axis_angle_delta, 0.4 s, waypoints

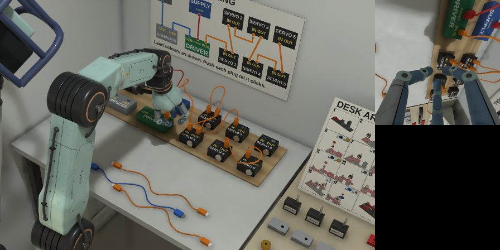R 484 16 131, 30 -9 -95, 89 -33 31, 23, tips 0 -19 146, 17 9 146, -17 10 146. Base. Camera -564 -673 1152, 66 40 -64, 56 -83 5

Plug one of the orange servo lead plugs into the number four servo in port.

position: -5.3 1.2 0.5; rotation: 0.38 0.65 -0.65 25.8; gripper: 2.2; thumb: 0.0 0.0 0.0; index: 0.0 0.0 0.0; middle: 0.1 0.0 0.0
base: 0.0 0.0 0.0
